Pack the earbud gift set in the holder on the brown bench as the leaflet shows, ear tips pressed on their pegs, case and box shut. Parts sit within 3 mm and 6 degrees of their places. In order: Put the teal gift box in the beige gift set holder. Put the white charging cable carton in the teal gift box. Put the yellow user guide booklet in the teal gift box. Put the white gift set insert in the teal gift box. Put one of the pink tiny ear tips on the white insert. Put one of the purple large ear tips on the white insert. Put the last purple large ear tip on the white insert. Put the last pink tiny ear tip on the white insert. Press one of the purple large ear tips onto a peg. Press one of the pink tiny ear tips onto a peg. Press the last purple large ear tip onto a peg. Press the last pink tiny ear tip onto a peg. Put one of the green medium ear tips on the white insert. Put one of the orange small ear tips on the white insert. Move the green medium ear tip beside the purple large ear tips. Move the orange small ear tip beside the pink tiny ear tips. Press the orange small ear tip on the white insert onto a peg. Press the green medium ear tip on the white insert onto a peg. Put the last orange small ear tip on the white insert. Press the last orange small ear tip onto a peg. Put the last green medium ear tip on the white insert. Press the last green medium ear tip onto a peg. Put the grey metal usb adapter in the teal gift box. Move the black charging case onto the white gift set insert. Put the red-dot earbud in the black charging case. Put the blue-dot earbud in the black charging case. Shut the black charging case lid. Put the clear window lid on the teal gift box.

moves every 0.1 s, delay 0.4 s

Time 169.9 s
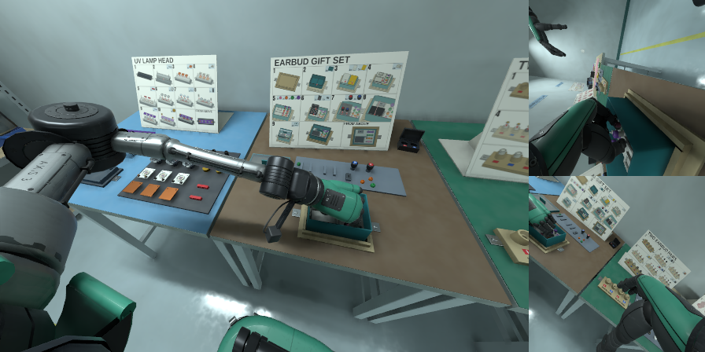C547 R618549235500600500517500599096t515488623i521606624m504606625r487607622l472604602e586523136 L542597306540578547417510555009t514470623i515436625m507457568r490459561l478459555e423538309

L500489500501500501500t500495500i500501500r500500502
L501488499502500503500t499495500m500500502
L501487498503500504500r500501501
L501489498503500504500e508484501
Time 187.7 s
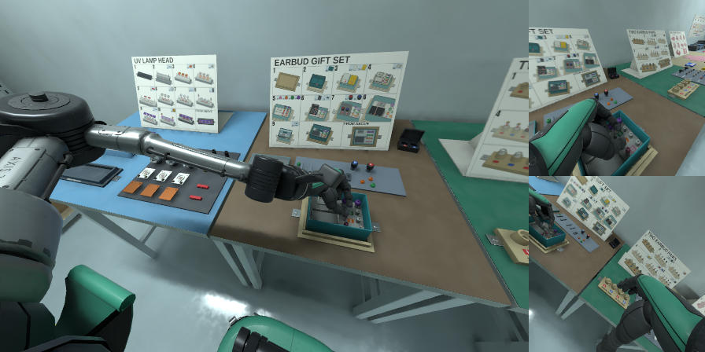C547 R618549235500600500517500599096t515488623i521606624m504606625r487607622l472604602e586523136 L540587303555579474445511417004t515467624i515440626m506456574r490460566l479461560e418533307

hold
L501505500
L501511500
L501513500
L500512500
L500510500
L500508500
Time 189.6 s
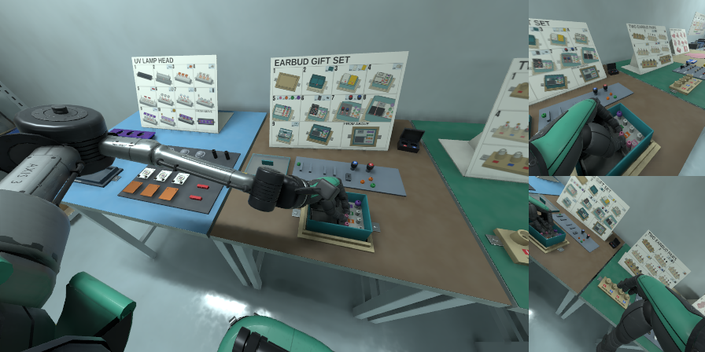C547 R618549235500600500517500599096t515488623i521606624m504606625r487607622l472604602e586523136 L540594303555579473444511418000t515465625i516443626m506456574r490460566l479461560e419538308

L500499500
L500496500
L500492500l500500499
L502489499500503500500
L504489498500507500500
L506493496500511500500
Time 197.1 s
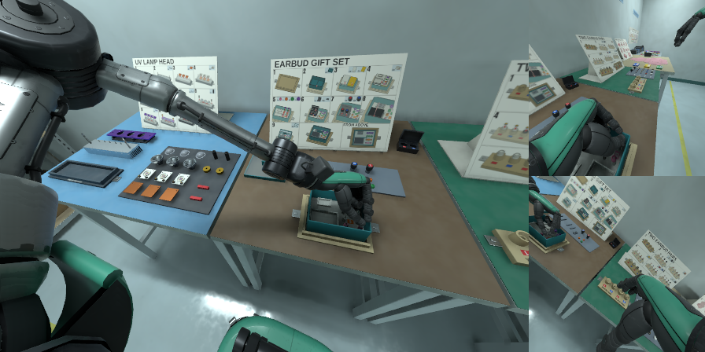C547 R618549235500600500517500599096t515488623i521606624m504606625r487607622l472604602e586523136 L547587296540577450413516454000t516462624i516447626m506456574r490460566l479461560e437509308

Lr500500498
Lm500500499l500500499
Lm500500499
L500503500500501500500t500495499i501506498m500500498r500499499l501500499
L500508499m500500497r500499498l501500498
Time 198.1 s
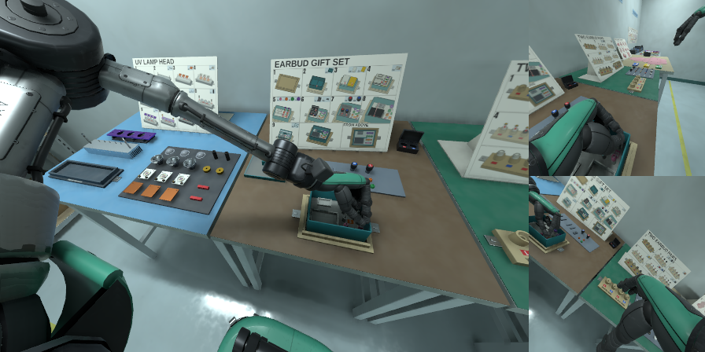C547 R618549235500600500517500599096t515488623i521606624m504606625r487607622l472604602e586523136 L547590296539577450412515455000t515460624i517449625m506456571r490459563l479461557e438511309

L500505500t500492497i501508497
L499506501i501507497
L499508501t499493498i501508497
L499507501t499492497i502510496m500500499r500499499
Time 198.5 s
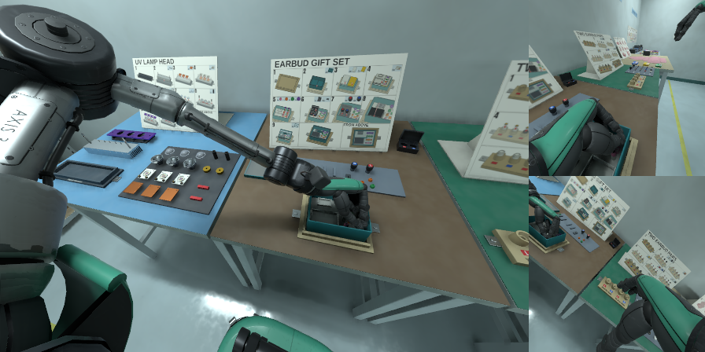C547 R618549235500600500517500599096t515488623i521606624m504606625r487607622l472604602e586523136 L547593296539577449412516455000t516459624i517451625m506456568r490459561l479460555e438514310

L498507502t499490497i502511496r500499498l500500499
Lt499489496i502512495m500499498
L499507500500500501500t499488495i502513494m500499498r500499498l500499498
Lt499490497i502510496
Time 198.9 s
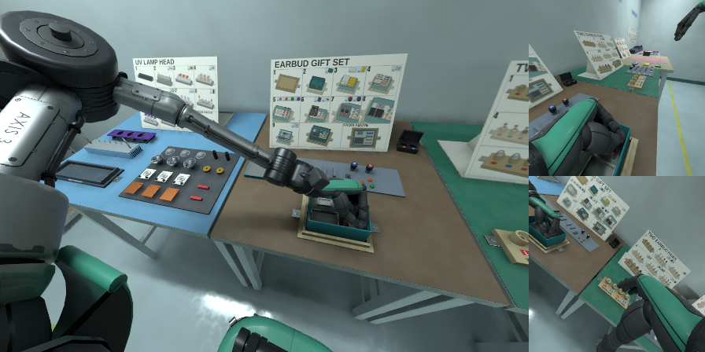C547 R618549235500600500517500599096t515488623i521606624m504606625r487607622l472604602e586523137 L547593296540576449412516455000t517458624i517451625m506456568r490459561l478460555e438515310

L499507499t498492498i501508497l501500500
Lt498492497i500510496m500500501r500501501
L501506499t499490496i501511495
L501507501t499489496i502512495
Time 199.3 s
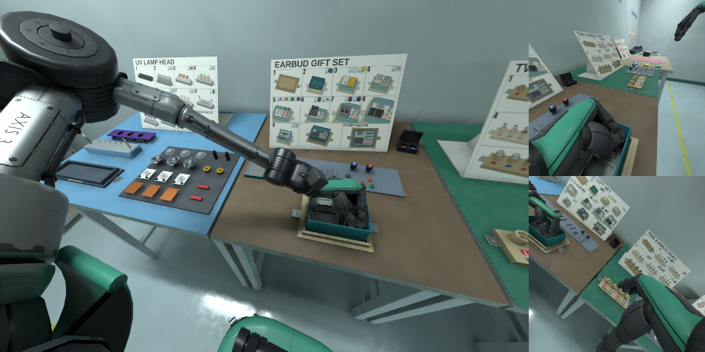C547 R618549235500600500517500599096t515488623i521606624m504606625r487607622l472604602e586523137 L547593297540576449412517455000t517458624i517451625m506456566r490458559l478460554e437515310

L501507501t499488496i502513495m500500499r499499499
Lt499487495i503514494l500499499
L499507500t499485494i503514494m500500498
Lt499484493i503515493r500500498l500499499
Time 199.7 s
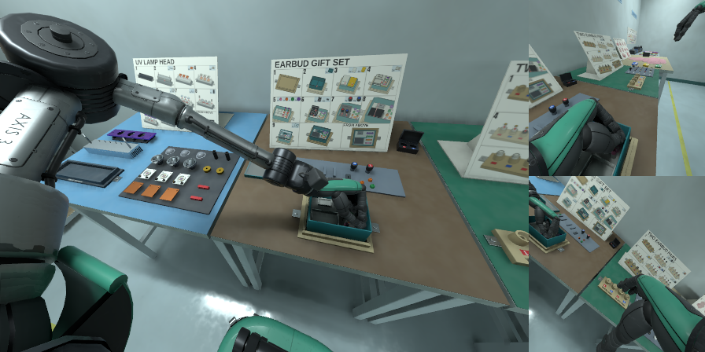C547 R618549235500600500517500599096t515488623i521606624m504606625r487607622l472604602e586523137 L547593296540576449412517455000t517458624i517451625m506455566r490458559l479460553e437515310

Lt499483493i503516492m500500498r500499498l500500499
Ll500500499
Ll500500499
hold
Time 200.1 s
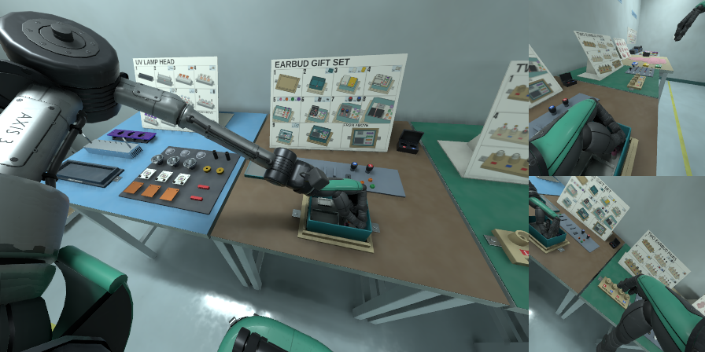C547 R618549235500600500517500599096t515488623i521606624m504606625r487607622l472604602e586523137 L547593296540576449412516455000t518459624i517452625m506455565r490458558l478459553e438515310

L500504500
L500499499m500499499
L500491499
L500482501
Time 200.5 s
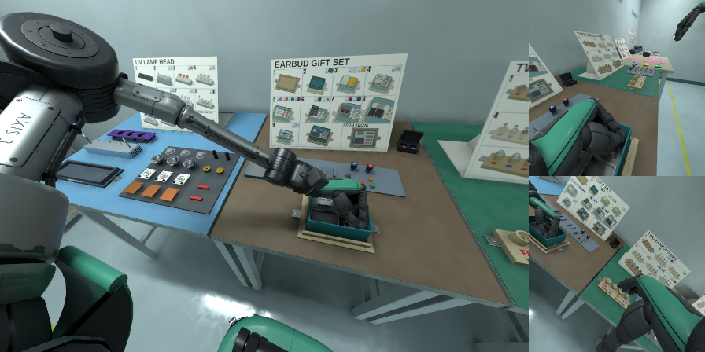C547 R618549235500600500517500599096t515488623i521606624m504606625r487607622l472604602e586523137 L547593296540576449412516455000t518458624i518451625m507455563r490457556l478458551e438515310

L499478502t501486494i502514494r500500499
L499481501t501484494i502516493
L499488499i503517493
L500495500
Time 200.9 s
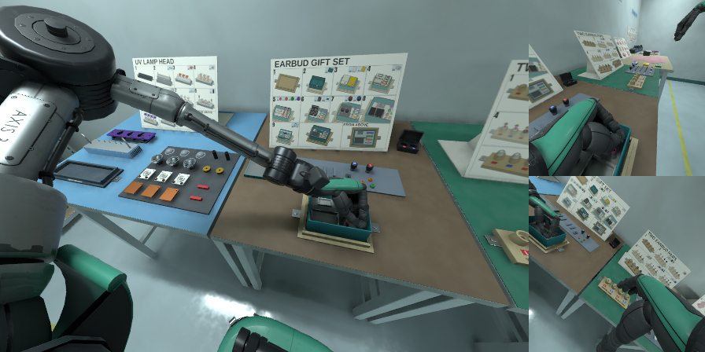C547 R618549235500600500517500599096t515488623i521606624m504606625r487607622l472604602e586523136 L547591296539577449412516455000t516458624i518451625m506455563r490457556l478458551e438510308

L500499500t502483493
Lt502486495i503514495
Lt500494498i501506498m500500499r500499499l500499499
Lt500499500i499500500m500501502r500500501l501500501
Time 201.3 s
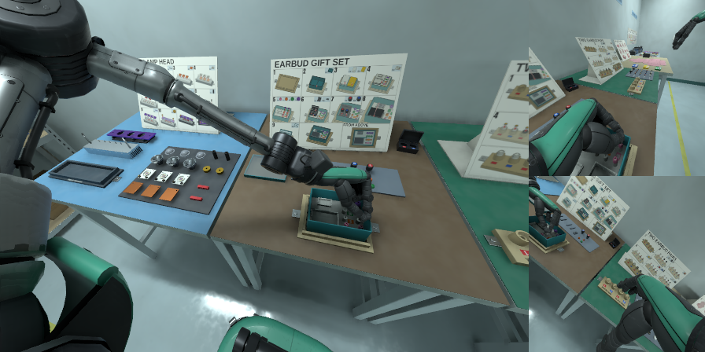C547 R618549235500600500517500599096t515488623i521606624m504606625r487607622l472604602e586523136 L547584296539577449412516455000t515458624i517449625m506455563r490457556l478458551e439504306

Lt499499499i497498500m500502506r500502505l501502504
Lt499500500i499496501m500501505l501502504
Lt499511502i498485503m500500504l501501502
Lt500525503i497464503m500500504r500500502l501500502
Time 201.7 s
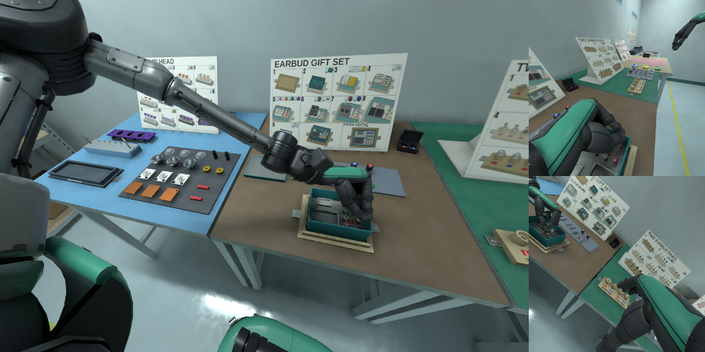C547 R618549235500600500517500599096t515488623i521606624m504606625r487607622l472604602e586523136 L547584296539577449412516455000t515460625i519450625m506455562r490457555l478458551e439504306

Lt501539501i498455499m500500505r500501503l500500502
Lt502535498i500462495m500500505r500502504l500501503
Lt500528495m500500502l500501503
Li500490497m500500502r500500502
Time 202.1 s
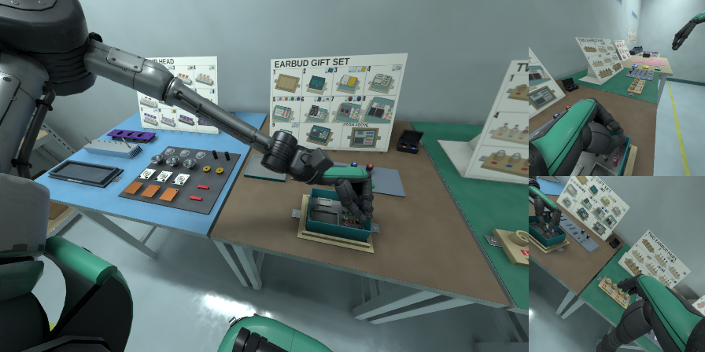C547 R618549235500600500517500599096t515488623i521606624m504606625r487607622l472604602e586523136 L547584296539577449412516455000t514463625i517445627m506456568r490459560l479460554e439504306

Lt499507498r500499502l500500502
hold
L501500502501500501500t500493502i500507502
L504500505502501502500t500488502i500512502
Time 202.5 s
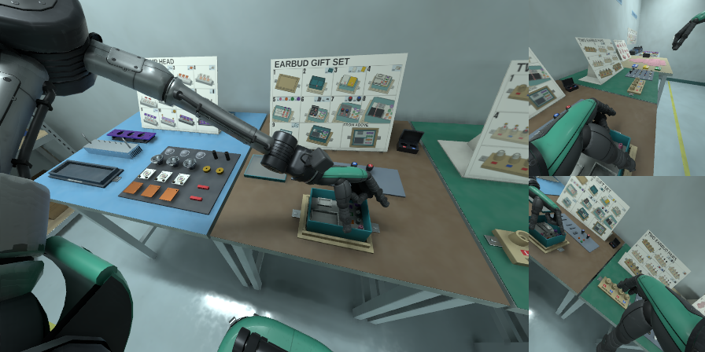C547 R618549235500600500517500599096t515488623i521606624m504606625r487607622l472604602e586523136 L547584296539577449412516455063t516505625i515398625m506456573r490461564l478461558e439504306

L508499509504502503500t500489501i500511501
L512499514506503505500t500491499i500511495
L516499519509504507500t500492495i500511490
L519500523512505509500t500490489i501512483e545477482
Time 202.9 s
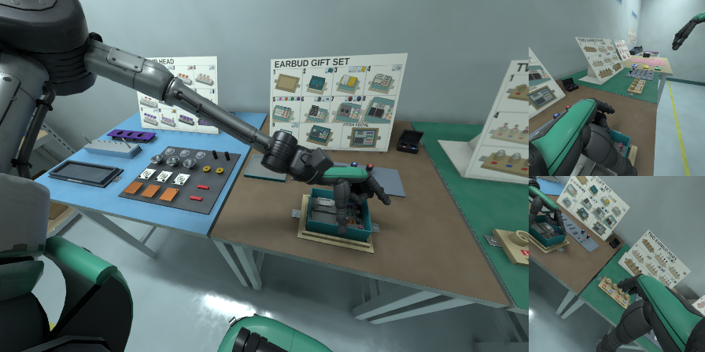C547 R618549235500600500517500599096t515488623i521606624m504606625r487607622l472604602e586523136 L547584297539577450412515455066t515509624i515399625m506456575r490460566l478461560e441502306

L521499526514505510500t501488484i501510487e540487485
L522499528514506509500t501490487i501510493e536496489
L523499528514506509500t501489492i501510498e531500491
L523500527515506509500t501490497i502512500e531505493
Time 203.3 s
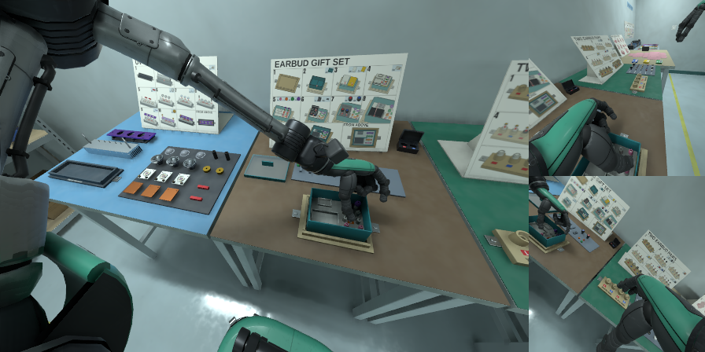C547 R618549235500600500517500599096t515488623i521606624m504606625r487607622l472604602e586523136 L552584304530585456409513461043t515494622i515417618m506456575r490460566l478461560e456493300

L523500527516507508500t501489499i501505500e529508494
L523500527516507507500i501504500e529510494
L521503526515507506500t501495500i500502500e526514497
L519509524514506506500t499506499i500504499m500500499e524519500
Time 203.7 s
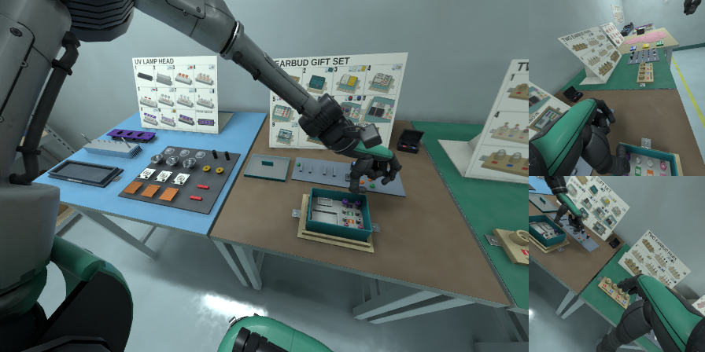C547 R618549235500600500517500599096t515488623i521606624m504606625r487607622l472604602e586523136 L561584315515595472404507471021t517480607i517430608m506456575r490460566l478461560e470493296

L515518518511505504500t499502499i500506498m500500497r500500498l501500498e517523505
L509527510506503502500t500498500i499500500m499500500r500501500l501500500e510525509
L503529504t501497501i500498501m500500501r500500501e502523511
L500524500501500500500i500498501r500500501l500500501e498518510
